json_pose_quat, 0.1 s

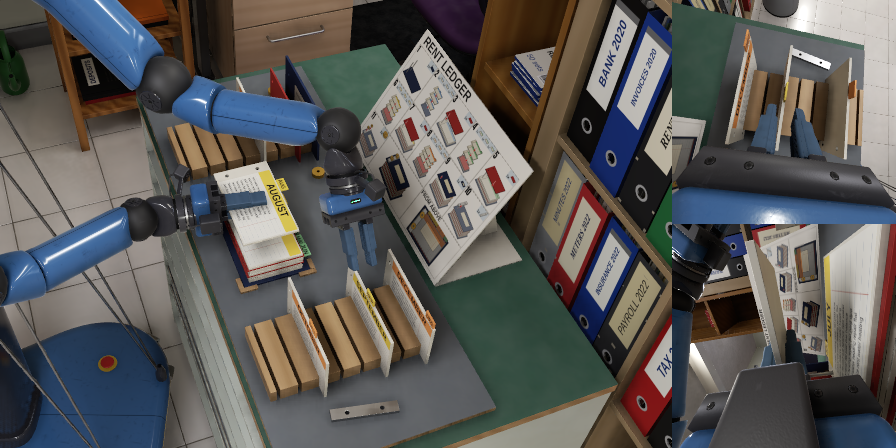R 486 38 128, 98 21 1, 1 0 -100, 9. L 666 -127 168, 21 -57 -79, -94 -35 0, 22. Base. Camera 552 -1041 1309, 5 66 -75, 100 -2 5
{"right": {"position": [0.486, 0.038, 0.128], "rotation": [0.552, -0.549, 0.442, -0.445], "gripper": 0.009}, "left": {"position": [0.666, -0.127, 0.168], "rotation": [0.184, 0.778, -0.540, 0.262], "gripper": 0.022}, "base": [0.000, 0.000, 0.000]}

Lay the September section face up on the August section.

{"right": {"position": [0.493, 0.041, 0.122], "rotation": [0.549, -0.551, 0.444, -0.445], "gripper": 0.000}, "left": {"position": [0.665, -0.126, 0.168], "rotation": [0.183, 0.779, -0.539, 0.264]}}
